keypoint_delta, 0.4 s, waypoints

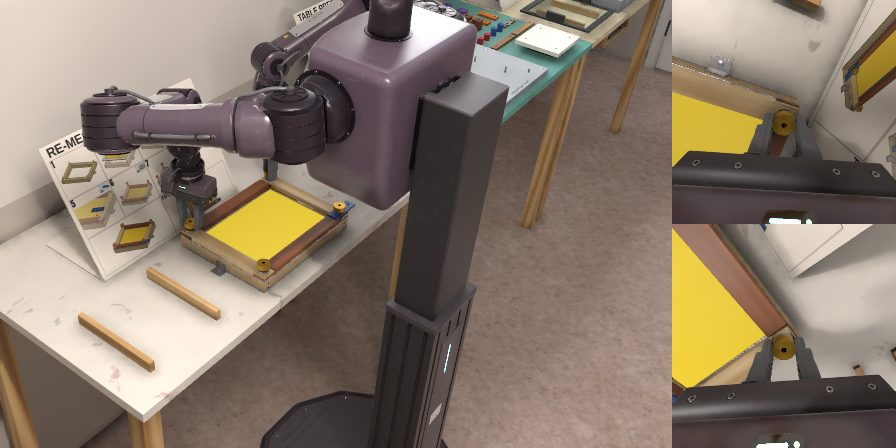R -88 1062 1585, 0 100 0, -38 0 92, 25. L -246 1062 1370, 0 100 0, -93 0 37, 25. Base. Camera 1131, 4 61 79, 100 -7 0

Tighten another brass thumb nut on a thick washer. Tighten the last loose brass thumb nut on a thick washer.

R500500500474500523527500475 L498500500537500502466500498 B500500500
